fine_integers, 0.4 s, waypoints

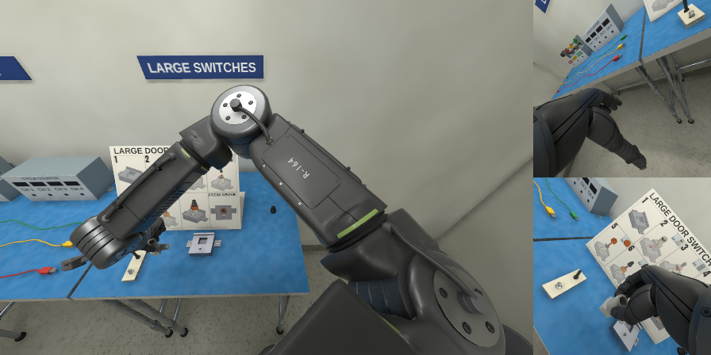R 505 25 127, 1 0 -100, 95 -31 1, 13, tips 12 25 105, 19 52 105, 5 51 105, -9 36 47, -18 35 43. L 412 388 38, 0 0 -100, -100 0 0, 81, tips 13 10 103, 18 -89 104, 3 -90 105, -11 -90 102, -24 -88 86. Base. Head -38 40. Camera 127 -63 565, 60 -47 -65, -62 -79 0
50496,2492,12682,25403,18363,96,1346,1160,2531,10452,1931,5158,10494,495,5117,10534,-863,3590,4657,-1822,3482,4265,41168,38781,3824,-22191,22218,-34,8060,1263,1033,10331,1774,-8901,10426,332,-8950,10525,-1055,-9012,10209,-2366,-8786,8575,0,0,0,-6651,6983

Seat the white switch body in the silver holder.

51352,2352,12173,25453,18397,-7,18,1304,3974,9962,1895,4406,10237,473,4338,10180,-893,3530,4713,-1785,3482,4268,41739,38667,3480,-22230,22241,48,8060,1260,1030,10331,1776,-8900,10427,332,-8949,10526,-1057,-9014,10209,-2367,-8785,8576,176,105,-64,-6647,6984
